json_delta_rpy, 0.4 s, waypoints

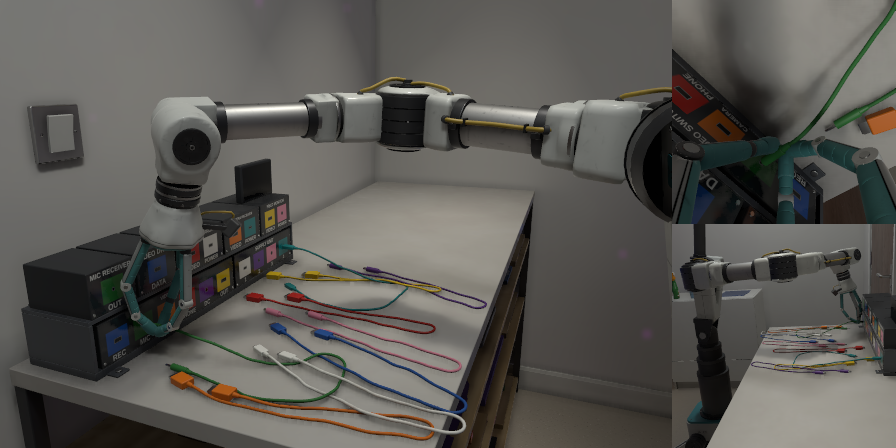R 726 -35 47, 27 -1 -96, -23 97 -7, 3, tips 0 -11 198, 3 5 198, -4 5 198. Base. Camera 199 549 393, 37 -89 -25, -93 -38 -1

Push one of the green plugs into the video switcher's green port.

{"arm": {"position": {"x": 8.8, "y": -0.1, "z": 0.8}, "rotation": {"roll": 0.0, "pitch": -0.1, "yaw": -0.1}, "grip": 0.21, "thumb": {"thumb_x": 0.0, "thumb_y": 26.1, "thumb_z": -11.4}, "index": {"index_x": -29.0, "index_y": -19.4, "index_z": -16.9}, "middle": {"middle_x": 30.4, "middle_y": -19.5, "middle_z": -17.9}}}
